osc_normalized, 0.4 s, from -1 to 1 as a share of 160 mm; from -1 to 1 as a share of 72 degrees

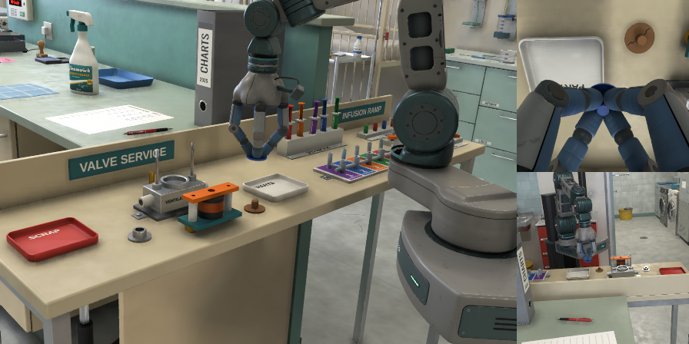R 426 -262 107, 0 0 -100, 100 1 0, 9, tips 0 -14 157, 14 0 156, 0 14 157, -14 0 157. Base. Camera 437 852 439, -1 -94 -33, -100 -1 6

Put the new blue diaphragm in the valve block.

[0.572, 0.315, 0.346, 0.000, 0.000, 0.000, 1.00, 0.000, 0.000, 0.000, 0.000, 0.000, 0.000, 0.000, 0.000, 0.000, 0.000, 0.000, 0.000, 0.000, 0.000, 0.000]
